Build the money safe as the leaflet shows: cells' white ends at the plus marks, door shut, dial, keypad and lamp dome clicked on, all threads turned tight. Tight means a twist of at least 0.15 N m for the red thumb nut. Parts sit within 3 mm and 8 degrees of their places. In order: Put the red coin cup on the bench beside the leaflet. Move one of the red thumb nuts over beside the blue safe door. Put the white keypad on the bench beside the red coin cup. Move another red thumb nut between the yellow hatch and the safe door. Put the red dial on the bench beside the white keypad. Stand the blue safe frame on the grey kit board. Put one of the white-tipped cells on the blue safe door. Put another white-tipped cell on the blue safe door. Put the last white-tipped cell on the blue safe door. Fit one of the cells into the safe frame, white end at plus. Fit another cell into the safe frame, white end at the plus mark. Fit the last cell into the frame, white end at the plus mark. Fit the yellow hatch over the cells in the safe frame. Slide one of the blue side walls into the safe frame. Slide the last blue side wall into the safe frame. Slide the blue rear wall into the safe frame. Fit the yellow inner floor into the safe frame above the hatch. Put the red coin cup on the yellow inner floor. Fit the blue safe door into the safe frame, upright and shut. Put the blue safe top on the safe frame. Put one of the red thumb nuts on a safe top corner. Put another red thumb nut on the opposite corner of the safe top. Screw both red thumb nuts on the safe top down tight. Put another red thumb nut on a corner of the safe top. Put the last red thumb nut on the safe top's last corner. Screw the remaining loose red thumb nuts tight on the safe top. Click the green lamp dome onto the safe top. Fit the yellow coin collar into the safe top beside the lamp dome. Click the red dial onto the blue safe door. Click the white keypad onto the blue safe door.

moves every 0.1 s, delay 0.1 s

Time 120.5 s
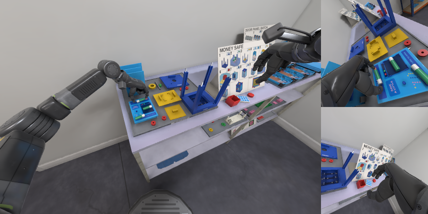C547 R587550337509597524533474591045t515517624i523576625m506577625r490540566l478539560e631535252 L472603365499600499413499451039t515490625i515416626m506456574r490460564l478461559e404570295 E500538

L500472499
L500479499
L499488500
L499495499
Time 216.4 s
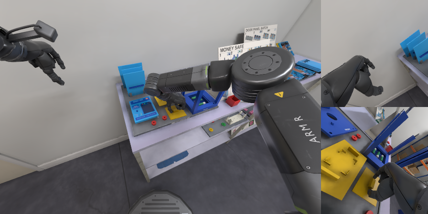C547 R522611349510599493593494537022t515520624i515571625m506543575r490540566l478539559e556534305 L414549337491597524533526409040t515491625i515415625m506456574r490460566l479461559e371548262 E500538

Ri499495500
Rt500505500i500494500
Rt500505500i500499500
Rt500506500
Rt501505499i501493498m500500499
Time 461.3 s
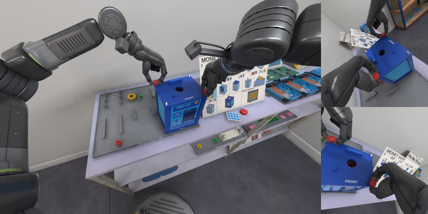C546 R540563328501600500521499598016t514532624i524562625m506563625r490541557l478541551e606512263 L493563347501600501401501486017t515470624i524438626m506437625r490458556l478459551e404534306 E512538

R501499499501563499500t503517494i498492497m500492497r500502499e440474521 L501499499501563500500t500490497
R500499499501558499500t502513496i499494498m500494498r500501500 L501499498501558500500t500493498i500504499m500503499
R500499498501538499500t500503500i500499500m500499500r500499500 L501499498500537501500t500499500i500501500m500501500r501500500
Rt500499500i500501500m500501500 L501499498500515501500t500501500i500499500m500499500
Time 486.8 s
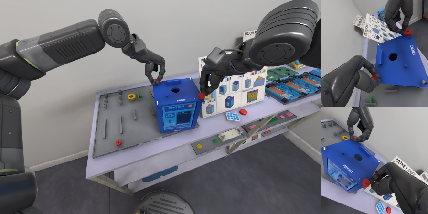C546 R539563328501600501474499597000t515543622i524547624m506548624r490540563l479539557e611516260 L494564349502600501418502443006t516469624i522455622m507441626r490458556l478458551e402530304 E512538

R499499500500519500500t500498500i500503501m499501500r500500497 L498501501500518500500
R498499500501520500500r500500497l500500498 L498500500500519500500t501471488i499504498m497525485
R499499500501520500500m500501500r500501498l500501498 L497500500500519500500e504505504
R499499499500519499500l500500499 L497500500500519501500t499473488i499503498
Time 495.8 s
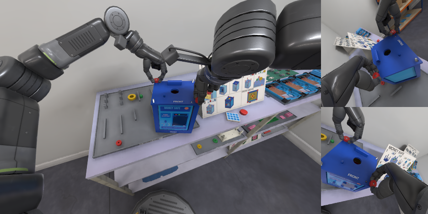C546 R531563318501600499527501596014t510532623i524559624m507563626r490543556l478542551e596502264 L494564352502600499400502492012t522466623i524439625m505439624r490457556l478459551e409537309 E512538

R501500499500520499500 L501500498501521500500
R501500499500520500500 L501500498501521500500
R502500499500519500500t514531486 L501500498500519500500t489472487
R502500499501513500500 L501500498500513500500
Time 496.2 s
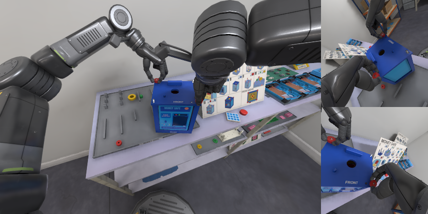C546 R531563318502600498551501586013t510532623i524559624m505563626r490543556l478542551e589499266 L494564352503600499402503519011t522466623i524440625m504439624r490457556l478459551e415538312 E512538

Lt487472487i497515494
R501499498500502500500
Rt512524491i497489496m500486494 L501499498t494479492i497512496m501510496
Rt504508498i499496499m500495498 Lt496493498i499504499m501504499
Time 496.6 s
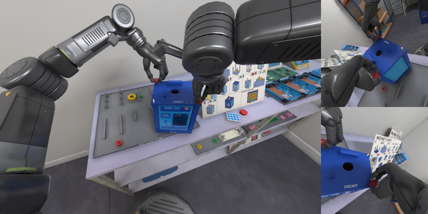C546 R531563318502600499560500580013t510532623i525559624m505563626r490543556l478542551e586499267 L494564352503600499404503529011t522466623i525440625m504439624r490457556l478459551e417539313 E512538

R502499499t500499500i500501500m500501500 Lt500501500i500499500m500499500
Rt500499500m500501500 Lt499501500i500499500
Rt501499500i500502500m500501500 Lt499501500i500499500m500498500
Rt501498500i500503500m500502500 Lt499502500i500498500m500498500
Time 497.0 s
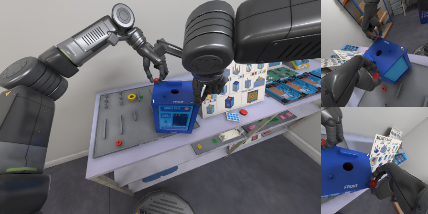C546 R531563318502600498560500580017t509530623i525560625m505564626r490543556l478542551e586498267 L494564352503600499404503529015t524468624i525437625m504438625r490457556l478459551e417538313 E512538

Rt502496500i500505500m500504500r500499501l500499501 Lt499504500i500497500m500496500
Rt504496500i499506500r500499502l500499504 Lt499504500
Rt504498501m501501500r500498506l500499503
R500499499r500499504l501499505 Lt497502500i500499500m501500500r500502504l500500502
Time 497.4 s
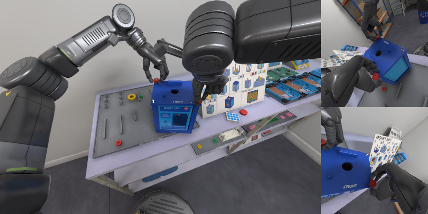C546 R531563318502600498561500579025t511527624i525565625m505568626r490542557l478541552e586499267 L494564352502600499405503530022t523471624i525435625m504434625r490457556l478459551e417538313 E512538

Rt502500501r500497504l501499504 Lt495501501i499499500m502500501l500501503
Rr500498503l501499504 Lt494501501i499499500r500502507l501502506
Rr500499503 Lm501499500
Lt497500500l500500503
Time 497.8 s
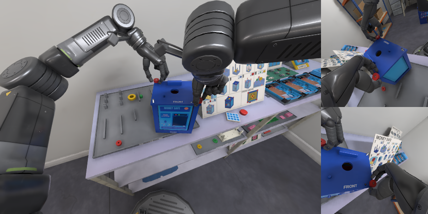C546 R531563318502600498561500579027t514526625i524568625m506567626r490539563l479539558e586499267 L494564352502600499405503530025t517473624i524433625m506434626r490459562l478460556e417538313 E512538

Rr500501502l500500501 Lr500500502l500500502
Lr500500502l500500502
R500499499500499500500 L501498499500499500500
R500497498500498500500r500500501 L501497499500497500500r500500502
R501497498500488500500 L501497499500488501500
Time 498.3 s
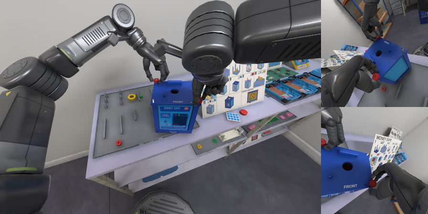C546 R531563318502600498560500580027t515526625i524568625m506567626r490540565l478539560e586499267 L494564352503600498404503529025t515473624i524433625m506433625r490459565l478460559e417538313 E512538

R501497498499473501500e525509491 L501498499499474501500
R501499499499463501500 L501499499499463501500e475489487
R501499499499459502500 L501499499499459501500
R501500499500468501500t500506500i500497501m500494500 L501498499499468500500t500495500i500505500m500504500
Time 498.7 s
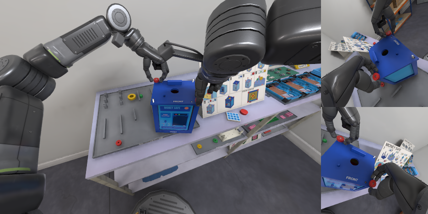C546 R531562318502600497528502596027t515526625i524568625m506567626r490540566l478539560e594501264 L494564352501600498400501493025t515473624i524433625m506433625r490459566l478460559e411536310 E512538

R501500499500483501500 L501500499499483500500
Rt500506499i500496500m500494499 L500500499500494500500t500495500i500505500m500504500
Rt500501499i499494499m500499499 Lt500501500i500506500m500504500
R500500499500500500500i500494500 L500499499m501500500
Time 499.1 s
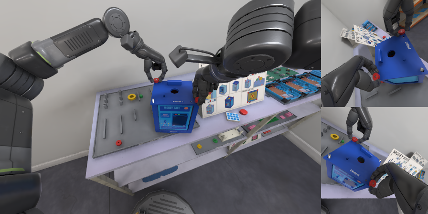C546 R531562318501600497506502600020t515529625i524564625m506563626r490540566l478539560e601506263 L494564352502600498404501471019t515471625i524438626m506436625r490459566l478460559e407533307 E512538

Lt500493498i499503499m500502499
Rt501508498i499499499m500495498 Lt502478494i498507497m500508497r500500497l501500498
Rt502521494i498493497m500490496r500501498l501500498 Lt503468487i497512494m499513494
Rt504532487i497487494m499485493r500500497 Lt502475491i498511496m499510496l501500497
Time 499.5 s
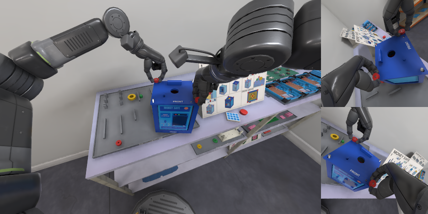C546 R531562318501600497506503600018t515529624i524562625m506563625r490540566l478539560e601506263 L494564352502600498404501471016t516469624i523440625m506437625r490459565l479460558e407533307 E512538

Rt504533486i498485494m499483492r500500497l501500497 Li498512496m499512495r500500497
Ri498485494r500500497 Lt502476491l500500498
R501498499t503531487r500500497l501500497 Lr500500497l500500498
Rr500500497 Lt502475490i498513495r499500497l500500498
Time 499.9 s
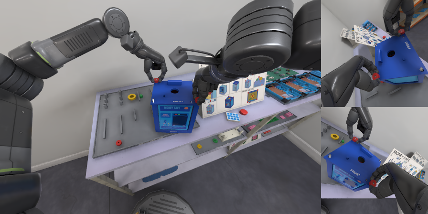C546 R531562318502600497506503600015t516532624i524561625m505562625r490540562l479539556e601506263 L494564352502600498404501471015t516468624i523440625m506437625r491460562l479460555e407533307 E512538

Rr500500497l500500498 Lt502473489i498514495m500513494l500499498
Rr500501497l500500498 L501498499t503470487i498515494m500515493r500499497l500499498
R502498498501500501500 L501496498t503468485i497517493m500516492l500499498
R503497496t502531486r500501498l500501498 L502494496501500501500i497516493r500499498l500499498
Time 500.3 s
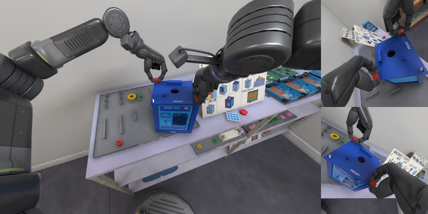C546 R531562318501600498506502600015t516532624i524561625m505562625r490540558l479539553e602507262 L494564352502600498404501471014t516468624i524440625m506437625r490459558l479459552e407533307 E512538

R503496495502500501500 L503492495502500501500t503468486
R504496496502499501500 L502492495503499501500r499499499
R504496500502496501500r499501499l500501499 L500494495502497501500
R505496504501493501500 L498496496501494501500
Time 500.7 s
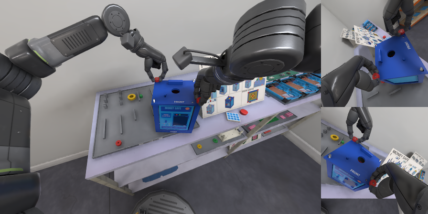C546 R532562317500600500504500600015t516532624i524561625m505562625r490541557l478540552e604507260 L494562351500600500405500469014t516468624i524440625m507437625r490458557l478458551e406532306 E512538

R507497508500491500500 L497495496500491500500
R508498511500490500500i497485494r500502499l500501499 L496495496500489500500
R509498513500488500500 L496496495500488500500
R509497514500487500500 L496497494500487500500e494491493
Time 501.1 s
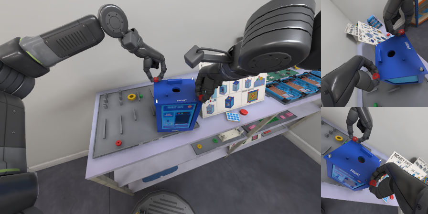C546 R534562321500600500493500600015t516532624i524561625m505562625r490543556l478542551e607510260 L493562350500600500409500459014t516468624i523440625m507437625r490458556l478458551e405531305 E512538

R508497513500487500500e508510499 L497497494500487500500
R507497512501488500500 L497497494500488500500
R506497510501490500500 L498497495500491500500
R504499507501493500500 L498499496500493500500
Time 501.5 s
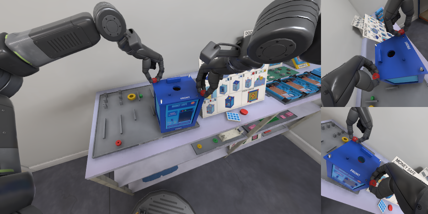C546 R537562326500600500476500597015t516532624i524561625m505562625r490543556l478542551e610514260 L492561348500600500417500444014t516468624i524440625m507437625r490458556l478458551e402527302 E512538

R501500504500496500500 L498502497500496499500
R499501501500498499500 L497503497
R497501499t501530487 L497503497501499499500
L498501498
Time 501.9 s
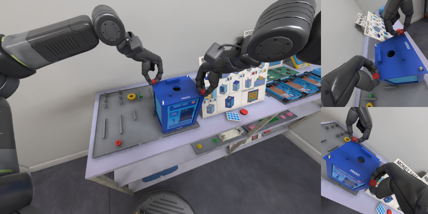C546 R538563328501600500471500596015t515532624i524561625m505562625r490543556l478542551e611516260 L491563347501600500420501440014t516468624i524440625m507437625r490458556l478458551e400527301 E512538

hold
hold
hold
hold
hold
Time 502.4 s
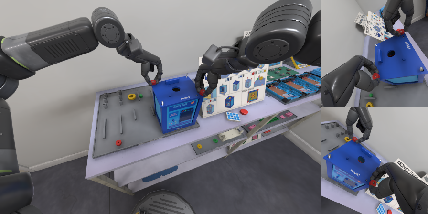C546 R537563328501600500471500596015t515532624i524561625m505562625r490543556l478542551e610516261 L491563347502600501421502439014t516468624i523440625m507437625r490458556l478458551e400528301 E512538

R501498498
hold
hold
Lt501468486r500499499
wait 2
L500499499500501500500
R501499499500501500500
L500499499500501500500
R501500499500503500500 L500499499500503500500
